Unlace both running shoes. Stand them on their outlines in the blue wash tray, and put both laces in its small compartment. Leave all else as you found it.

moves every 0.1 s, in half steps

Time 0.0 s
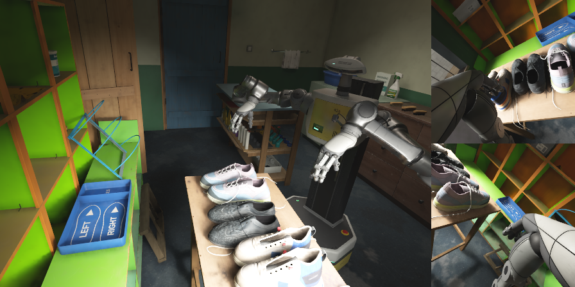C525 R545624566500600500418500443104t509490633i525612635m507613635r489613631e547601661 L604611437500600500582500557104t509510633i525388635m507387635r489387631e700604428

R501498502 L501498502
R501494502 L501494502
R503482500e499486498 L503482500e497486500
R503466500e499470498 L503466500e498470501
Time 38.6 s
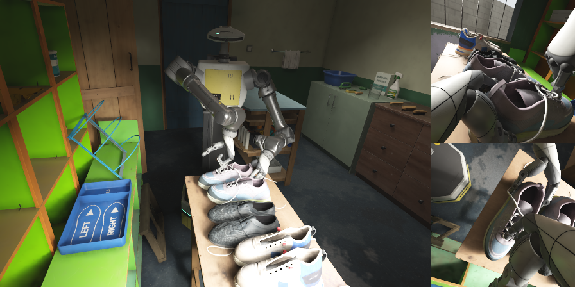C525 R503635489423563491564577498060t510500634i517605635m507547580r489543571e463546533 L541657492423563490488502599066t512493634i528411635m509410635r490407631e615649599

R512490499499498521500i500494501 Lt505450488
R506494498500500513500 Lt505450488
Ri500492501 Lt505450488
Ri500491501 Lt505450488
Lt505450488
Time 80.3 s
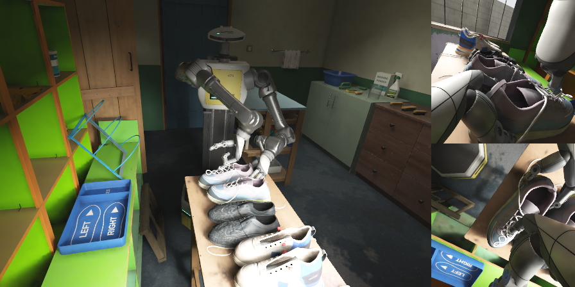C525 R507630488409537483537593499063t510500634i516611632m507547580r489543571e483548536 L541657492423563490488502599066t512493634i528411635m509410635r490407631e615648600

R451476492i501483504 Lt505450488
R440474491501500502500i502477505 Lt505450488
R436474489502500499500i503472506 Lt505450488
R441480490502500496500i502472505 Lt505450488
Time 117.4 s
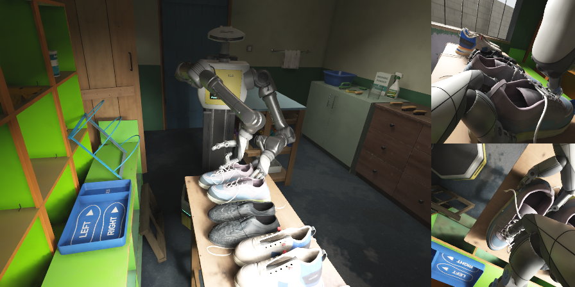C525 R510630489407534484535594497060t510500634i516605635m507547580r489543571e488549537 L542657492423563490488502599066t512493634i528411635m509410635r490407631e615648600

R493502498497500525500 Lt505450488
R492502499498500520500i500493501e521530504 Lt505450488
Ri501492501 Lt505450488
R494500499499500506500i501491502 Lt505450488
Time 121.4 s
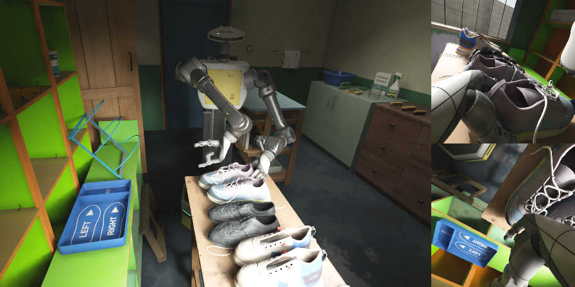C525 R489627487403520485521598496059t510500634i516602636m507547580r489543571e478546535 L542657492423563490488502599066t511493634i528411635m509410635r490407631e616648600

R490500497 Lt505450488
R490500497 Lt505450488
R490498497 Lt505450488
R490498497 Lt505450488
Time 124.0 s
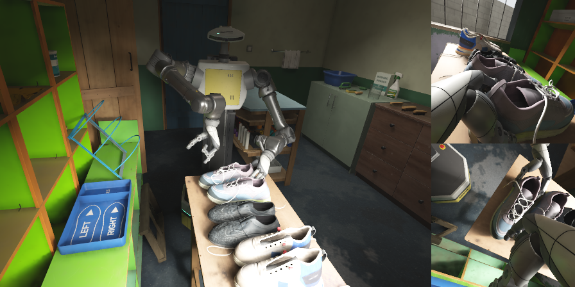C525 R488625486435575489575566501059t510500634i516602636m507547580r489543571e442540535 L542657492423563490488502599066t511493634i528411635m509410635r490407631e616648600

R507508499505498464500 Lt505450488
R506512501503498462500 Lt505450488
R504514499503498462500 Lt505450488
R504514499503498462500 Lt505450488
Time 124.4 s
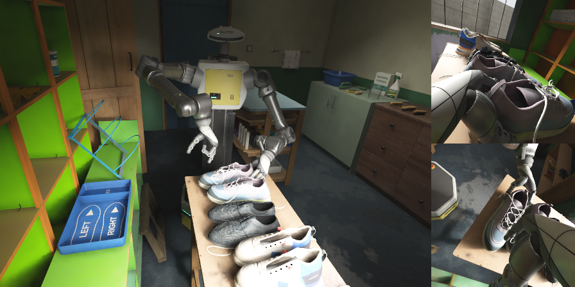C525 R490627486457590491590543503059t510500634i516602636m507547580r489543571e428546537 L542657492423563490488502599066t511493634i528411635m509410635r490407631e616648600

R507518499503496462500 Lt505450488
R507518499503496462500 Lt505450488
R506520501503496462500 Lt505450488
R506518501502498463500 Lt505450488
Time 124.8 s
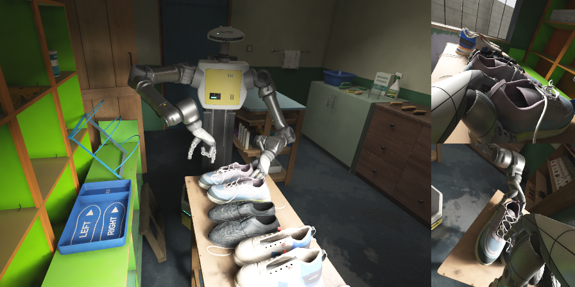C525 R492631486483598492598518506059t510500634i516602636m507547580r489543571e417557540 L542657492423563490488502599066t511493634i528411635m509410635r490407631e616648600

R506518501501498466500 Lt505450488
R506516498502498470500 Lt505450488
R504512499501498479500 Lt505450488
R504508499502500486500 Lt505450488
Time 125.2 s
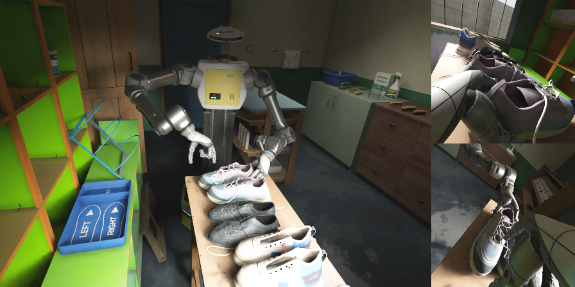C525 R493633486502600492600499508059t510500634i516602636m507547580r489543571e410567543 L542657492423564490488502599066t511493634i528411635m509410635r490407631e616648600

R504504499501500492500 Lt505450488
Lt505450488
Lt505450488
Lt505450488
Lt505450488
Lt505450488
R504506499500500497500 Lt505450488
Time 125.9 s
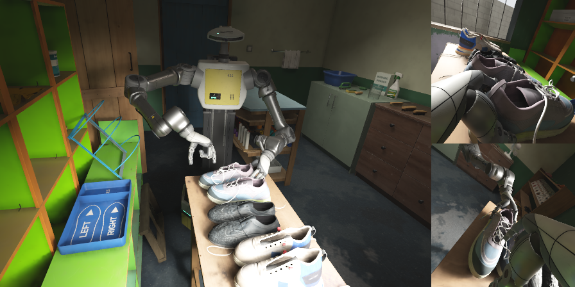C525 R493634486504600493600496508059t510500634i516602636m507547580r489543571e409569544 L542657492423563490488502599066t511493634i528411635m509410635r490407631e616648600

R506514501501498492500 Lt505450488
R507524502502498483500 Lt505450488
R507530502504498476500 Lt505450488
R508536501503498475500 Lt505450488
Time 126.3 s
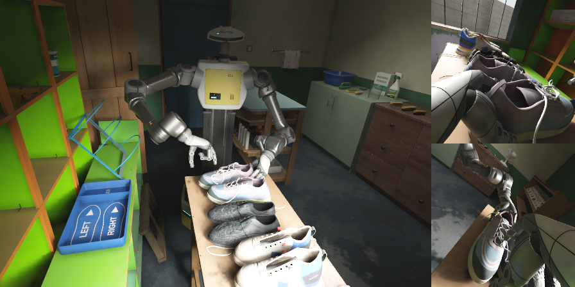C525 R494638487515599495598485509059t510500634i516602636m507547580r489543571e407577546 L542657492423563490488502599066t511493634i528411635m509410635r490407631e616648600

R508538501501498479500 Lt505450488
R509538498501500482500 Lt505450488
R510536500501500484500 Lt505450488
R516526501500500490500 Lt505450488
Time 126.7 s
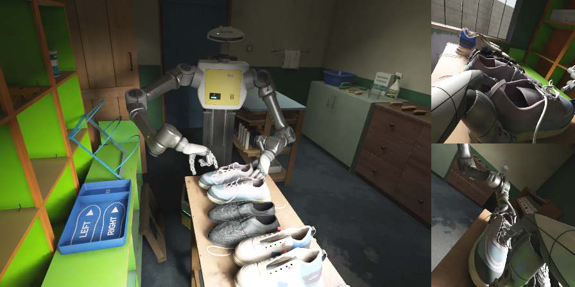C525 R496645487529596496595471509059t510500634i516602636m507547580r489543571e407589548 L542657492423563490488502599066t511493634i528411635m509410635r490407631e616648600

R525512503 Lt505450488
R531496504500500503500 Lt505450488
R531488504500500510500 Lt505450488
R527482502499500516500 Lt505450488
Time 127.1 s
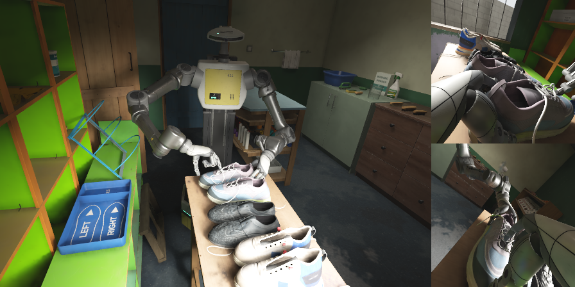C525 R501645488528596496596472510059t510500634i516602636m507547580r489543571e409589547 L542657492423563490488502599066t511493634i528411635m509410635r490407631e616648600

R527484502499502521500 Lt505450488
R524492502498502527500 Lt505450488
R520500502497502532500 Lt505450488
R514508502499502534500 Lt505450488
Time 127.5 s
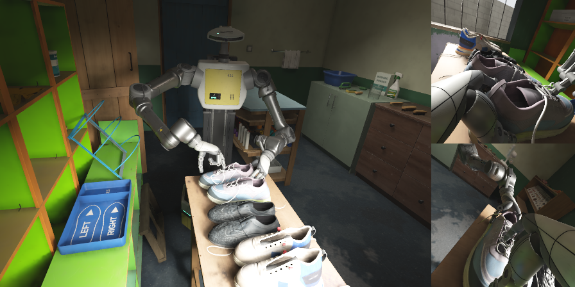C525 R505644489510599494599490509059t510500634i516602636m507547580r489543571e414578542 L542657492423563490488502599066t511493634i528411635m509410635r490407631e616648600

R511516501499502531500 Lt505450488
R507518499499502531500 Lt505450488
R504516499497500532500 Lt505450488
R506504498495496536500 Lt505450488
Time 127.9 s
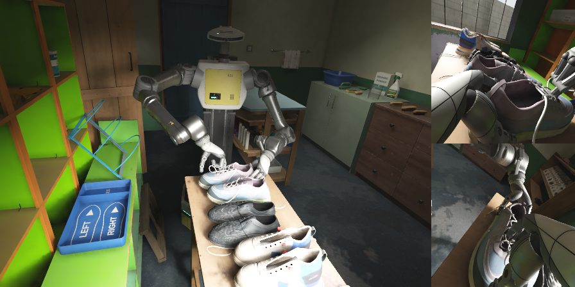C525 R505647489488599493599512507059t510500634i517603636m507547580r489543571e423568537 L542657492423564490488502599066t511493634i528411635m509410635r490407631e616648600

R508492497495494539500 Lt505450488
R508484497496496541500i500498500 Lt505450488
R508480497495496542500i500496500 Lt505450488
R509478498495498542500 Lt505450488
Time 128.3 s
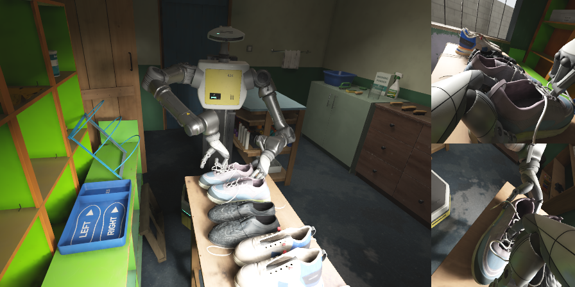C525 R505643488463592489592538510059t510500634i516603635m507547580r489543571e437557533 L542657492423563490489502599066t511493634i528411635m509410635r490407631e616648600

R510478500495500542500 Lt505450488
R511478501496502541500i500497500e590454496 Lt505450488
R514478502495502539500i500496501 Lt505450488
R512480503495502539500i500495501 Lt505450488
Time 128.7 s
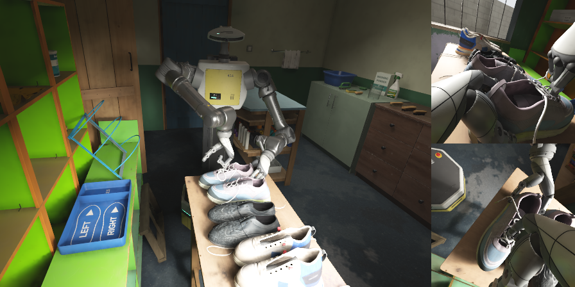C525 R505638488438577486577563507060t510500634i516604635m507547580r489543571e454547532 L542657492423563490489502599066t511493634i528411635m509410635r490407631e616648600

R508482501495502539500i500494501 Lt505450488
R507484499494502538500 Lt505450488
R504486499493502533500i500491502 Lt505450488
R502490499497502528500i500489502 Lt505450488
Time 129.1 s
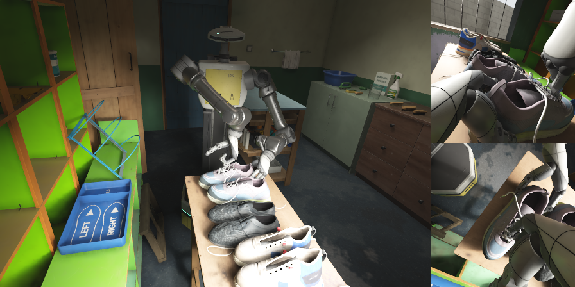C525 R507634489420558485559581503062t510500634i516609634m507547580r489543571e471545534 L542657492423563490488502599066t511493634i528411635m509410635r490407631e616648600

R499492498497502522500i500486503 Lt505450488
Ri500483503 Lt505450488
R495498496498500507500i500481503 Lt505450488
Ri500479503 Lt505450488
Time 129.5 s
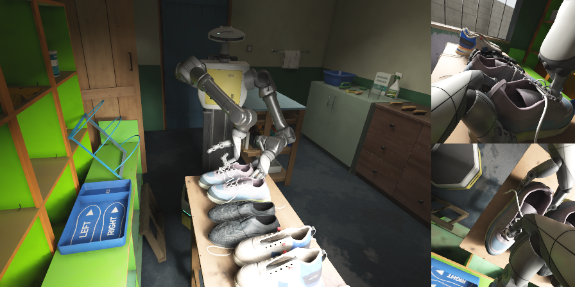C525 R507633489415550485551586502063t510500634i516611634m507547580r489543571e477545535 L542657492423563490488502599066t511493634i528411635m509410635r490407631e616648600

Ri501477503 Lt505450488
Ri501476503 Lt505450488
Ri501475503 Lt505450488
R489500496500500500500i500473503 Lt505450488
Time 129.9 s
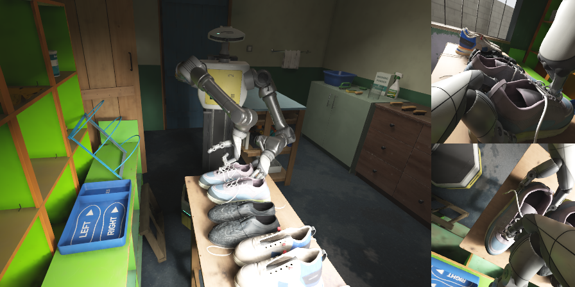C525 R507633489415550485551586502062t510500634i517609634m507547580r489543571e477545535 L542657492423563490488502599066t511493634i528411635m509410635r490407631e616648600

R489502496501500494500i500472502 Lt505450488
R488506494502500486500i500471502 Lt505450488
R485508494502498480500i500471502 Lt505450488
R485510494502498473500i501472501 Lt505450488
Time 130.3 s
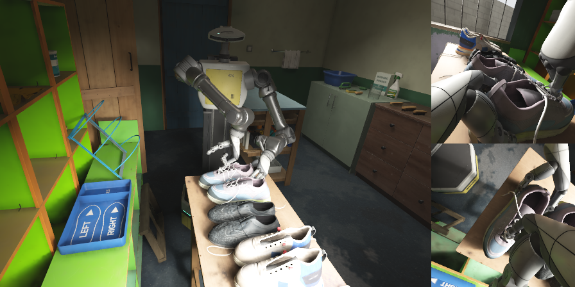C525 R507634489420558485558581503059t510500634i516604635m507547580r489543571e471545534 L542657492423563490488502599066t511493634i528411635m509410635r490407631e615648600

R482512494503498468500 Lt505450488
R482514494505498464500 Lt505450488
R484514492505498464500 Lt505450488
R485514494505498464500 Lt505450488
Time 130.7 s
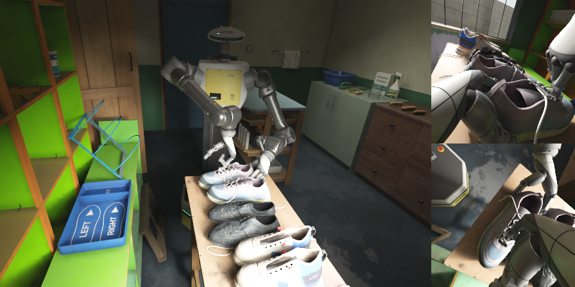C525 R506637489437576486576564507056t510500634i517596636m507547580r489543571e455546532 L542657492423563490488502599066t511493634i528411635m509410635r490407631e616648600

R485514494505496464500i500483500 Lt505450488
R485516494506496462500i500486501 Lt505450488
R487518493506498462500i500489501 Lt505450488
R488518494506498462500i500492501 Lt505450488
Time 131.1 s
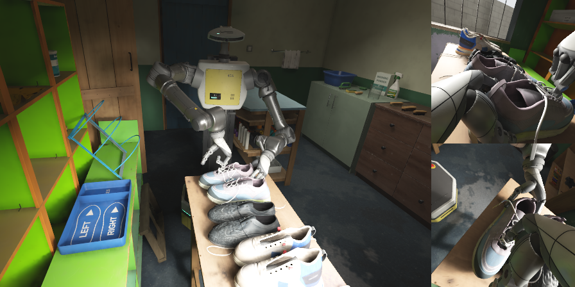C525 R505641488459591488590542511053t510500634i516591637m507547580r489543571e439554533 L542657492423563490488502599066t511493634i528411635m509410635r490407631e616648600

R489516496503498462500i500495500 Lt505450488
R489510496503498462500i500498500 Lt505450488
R492498496505498464500i500501499 Lt505450488
R496488495506498465500i500503499 Lt505450488
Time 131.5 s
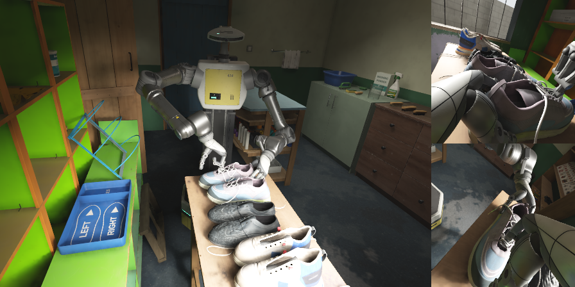C525 R504643488484598491598517514053t510500634i516591637m507547580r489543571e425564536 L542657492423563490488502599066t511493634i528411635m509410635r490407631e616648600

R499480496504500469500i500504499 Lt505450488
R502472496503500478500i500505500 Lt505450488
R506464498501500489500i500507500 Lt505450488
R513460497i500506500 Lt505450488
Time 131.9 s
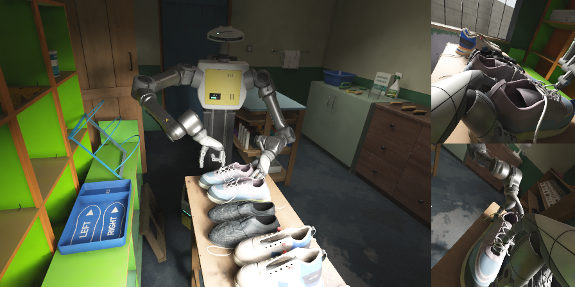C525 R505637487500600493599501515056t510500634i516598636m507547580r489543571e419568539 L542657492423564490488502599066t511493634i528411635m509410635r490407631e616648600

R522464498i500504499 Lt505450488
R528476501501500504500 Lt505450488
R534492504499500511500 Lt505450488
R532500503497502512500 Lt505450488
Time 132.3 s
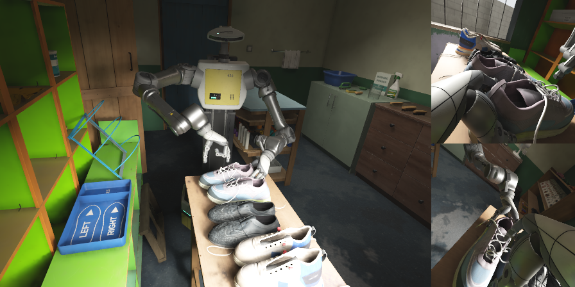C525 R509632488497600492599504514058t510500634i516601635m507547580r489543571e423564537 L542657492423564490488502599066t511493634i528411635m509410635r490407631e616648600

R522502503 Lt505450488
R508500501500500503500 Lt505450488
R502502499 Lt505450488
Lt505450488
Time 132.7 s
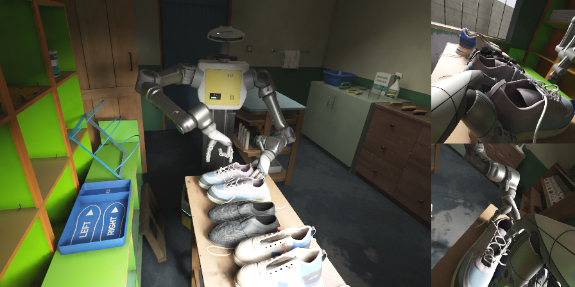C525 R511632488493599491599508514058t510500634i516602635m507547580r489543571e426562536 L542657492423563490489502599066t511493634i528411635m509410635r490407631e616648600

Lt505450488
R507506499 Lt505450488
R512518503502500499500 Lt505450488
R515528503 Lt505450488
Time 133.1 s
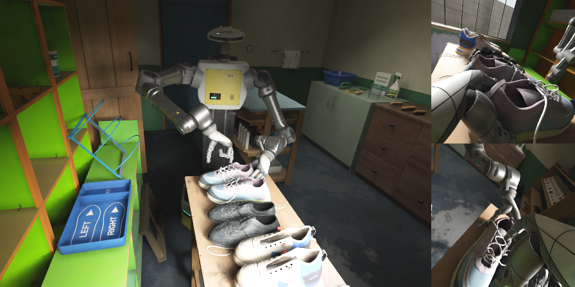C525 R512633488494599492599507514058t510500634i516602635m507547580r489543571e426563536 L542657492423563490489502599066t511493634i528411635m509410635r490407631e616648600

R512532503 Lt505450488
R507532499 Lt505450488
R503532498 Lt505450488
R500530497 Lt505450488
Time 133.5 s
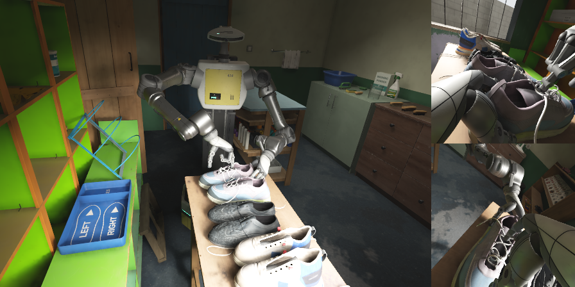C525 R514640489494600492599507514059t510500634i516602635m507547580r489543571e428567536 L542657492423563490488502599066t511493634i528411635m509410635r490407631e616648600

R500528500 Lt505450488
R501522502499500506500 Lt505450488
R503514500499500516500 Lt505450488
R507498499497502525500 Lt505450488
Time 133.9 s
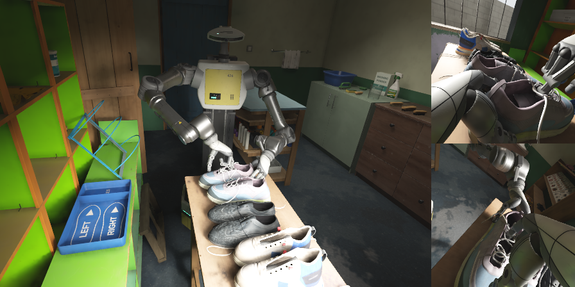C525 R513644489490599492598511514059t510500634i516602635m507547580r489543571e430568535 L542657492423564490488502599066t511493634i528411635m509410635r490407631e616648600

R510486500495502532500 Lt505450488
R508476501494502538500 Lt505450488
R508474501495502539500 Lt505450488
R508474501495502539500 Lt505450488
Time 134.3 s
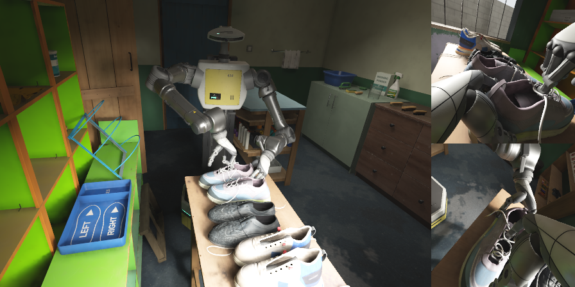C525 R513640489466593489593535511058t510500634i516602635m507547580r489543571e442555533 L542657492423563490489502599066t511493634i528411635m509410635r490407631e616648600

R511478501494502541500 Lt505450488
R510480500494504541500 Lt505450488
R511480501495504539500 Lt505450488
R508480501495502539500 Lt505450488
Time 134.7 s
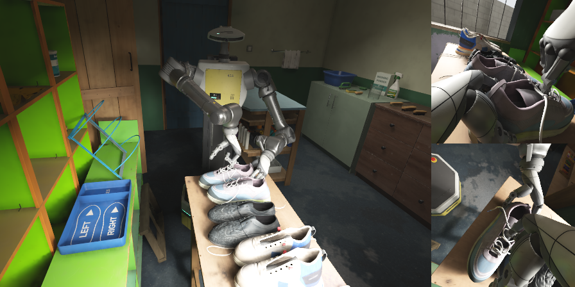C525 R513635489441580486580560507058t510500634i516602635m507547580r489543571e458546532 L542657492423563490489502599066t511493634i528411635m509410635r490407631e616648600

R507484499495502539500 Lt505450488
R506488501494502541500 Lt505450488
R504490502494502541500 Lt505450488
R503490500495502539500 Lt505450488
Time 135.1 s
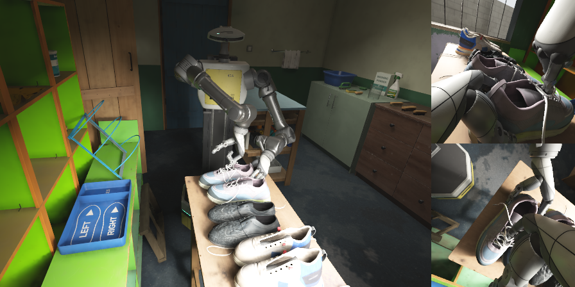C525 R513631489421560484560580503059t510500634i516604635m507547580r489543571e475544535 L542657492423563490489502599066t511493634i528411635m509410635r490407631e616648600

R504492499495502539500i500498501 Lt505450488
R503492498495502536500i500496501 Lt505450488
R499490498495502529500i500493502 Lt505450488
R493486498497502522500i500491502 Lt505450488
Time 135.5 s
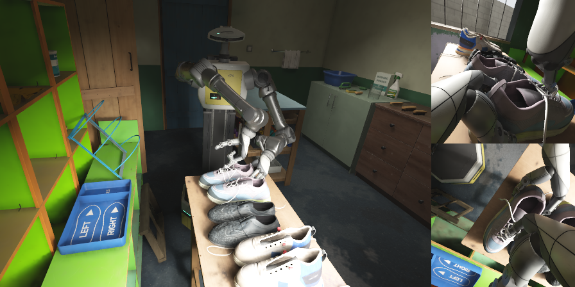C525 R514628490409539484539592500061t510500634i516608634m507547580r489543571e489548538 L542657492423563490489502599066t511493634i528411635m509410635r490407631e616648600

R485482497496502518500i500490502 Lt505450488
R484482495497500512500i500488502e503502500 Lt505450488
Ri500488502e495504496 Lt505450488
R492498496500500503500i500487502 Lt505450488
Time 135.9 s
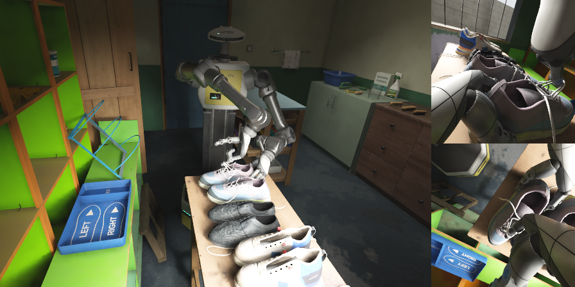C525 R512625489406531484532595498061t510500634i516607634m507547580r489543571e491548538 L542657492423563490489502599066t511493634i528411635m509410635r490407631e616648600

R492500496i500486502 Lt505450488
Ri500485502 Lt505450488
R492498496500500503500i500485502 Lt505450488
R488496497i500484502 Lt505450488
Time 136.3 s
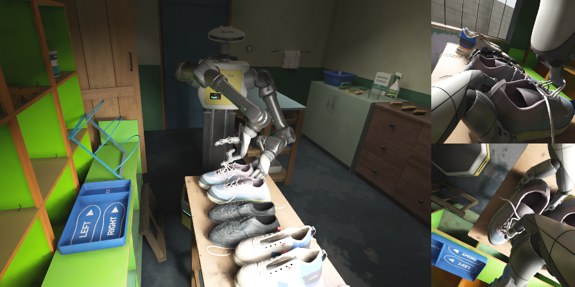C525 R512625489406530484531595498060t510500634i516605635m507547580r489543571e491548538 L542657492423563490489502599066t511493634i528411635m509410635r490407631e616648600

R484494495499500506500 Lt505450488
R482492494i500483502 Lt505450488
R481492495499500506500 Lt505450488
R499500498500500500500i500482502 Lt505450488
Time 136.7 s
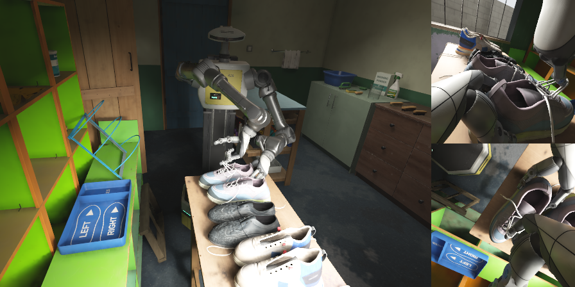C525 R511624489405528484529596498060t510500634i516606635m507547580r489543571e491547538 L542657492423563490489502599066t511493634i528411635m509410635r490407631e615648600

R502506499i500481502 Lt505450488
Ri500483502 Lt505450488
Lt505450488
Ri500489501 Lt505450488
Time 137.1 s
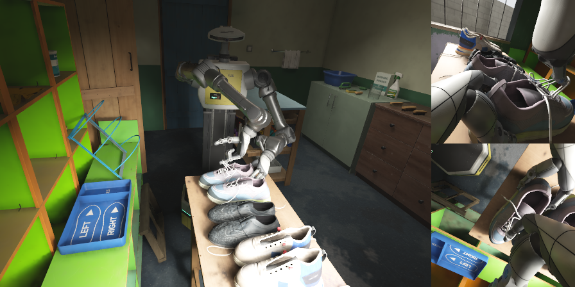C525 R512625489406529484530595498057t510500634i516598636m507547580r489543571e491548538 L542657492423563490489502599066t511493634i528411635m509410635r490407631e616648600

Ri500490501 Lt505450488
Lt505450488
Ri501491501 Lt505450488
R491498495498500501500i501492501 Lt505450488
R485496494 Lt505450488
R482494494498500504500i500492501 Lt505450488
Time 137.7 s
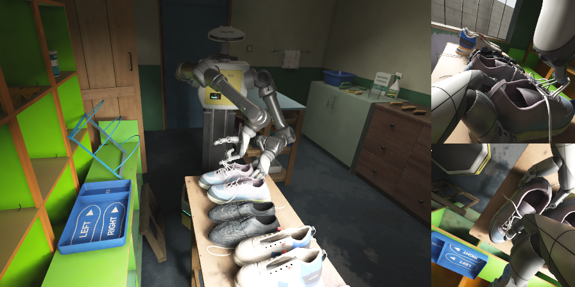C525 R511624489406529484530595498059t510500634i517602636m507547580r489543571e491548538 L542657492423563490489502599066t511493634i528411635m509410635r490407631e616648600

R482492494 Lt505450488
R484492495499500506500i500489501 Lt505450488
R489496499i500497500 Lt505450488
R493496498498500504500i500501499 Lt505450488
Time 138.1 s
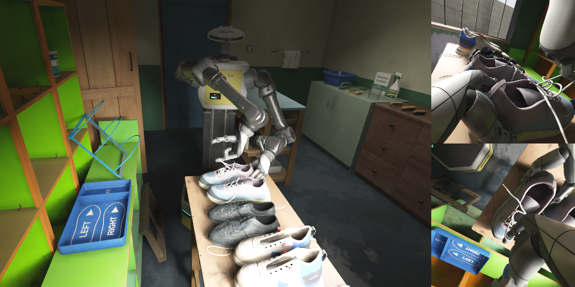C525 R508622489405526484527596497054t510500634i516593637m507547580r489543571e490547538 L542657492423563490489502599066t511493634i528411635m509410635r490407631e616648600

R492494496498502504500i500503499 Lt505450488
R492494496i500504499 Lt505450488
R490494497501500504500i500504500 Lt505450488
R490494497i500503500 Lt505450488
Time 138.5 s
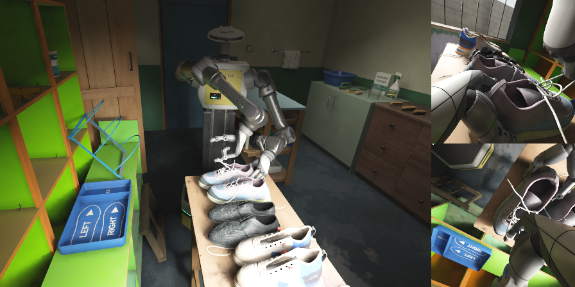C525 R506621488404523484524597496057t510500634i516600635m507547580r489543571e490546538 L542657492423563490489502599066t511493634i528411635m509410635r490407631e616648600

R496498498500500503500i500502500 Lt505450488
R499500498i500501500 Lt505450488
Lt505450488
Lt505450488
Lt505450488
Lt505450488
R499500498 Lt505450488
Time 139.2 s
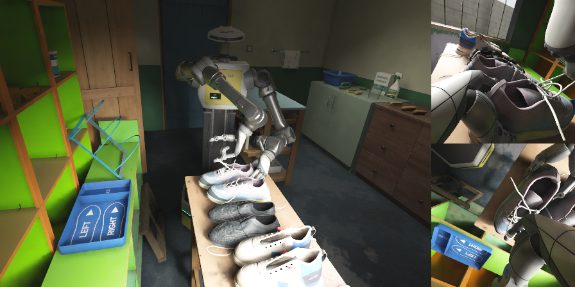C525 R505621488404523484524597496058t510500634i516602635m507547580r489543571e489545538 L542657492423563490489502599066t511493634i528411635m509410635r490407631e616648600

Lt505450488
Lt505450488
Lt505450488
Lt505450488
Lt505450488
R493496501 Lt505450488
R480486500 Lt505450488
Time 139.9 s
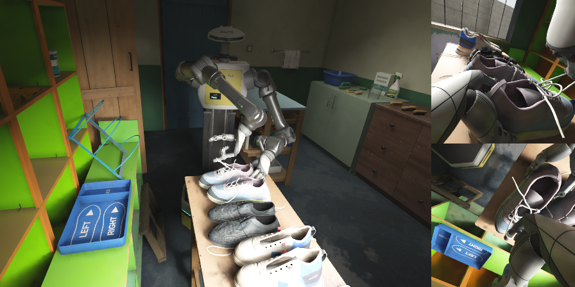C525 R504620488404523484524597496059t510500634i516602635m507547580r489543571e489545538 L542657492423563490489502599066t511493634i528411635m509410635r490407631e616648600

R468476502501500502500 Lt505450488
R461472502 Lt505450488
R459472506 Lt505450488
R459470512500502500500i500498501 Lt505450488
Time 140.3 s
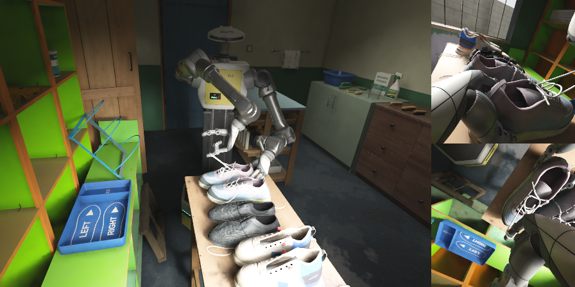C525 R496614489404522484523597496059t510500634i516603635m507547580r489543571e482538538 L542657492423563490489502599066t511493634i528411635m509410635r490407631e616648600

R459472519500506500500 Lt505450488
R460474526501510502500 Lt505450488
R460478534502512499500 Lt505450488
R464480538502514499500i500499500 Lt505450488
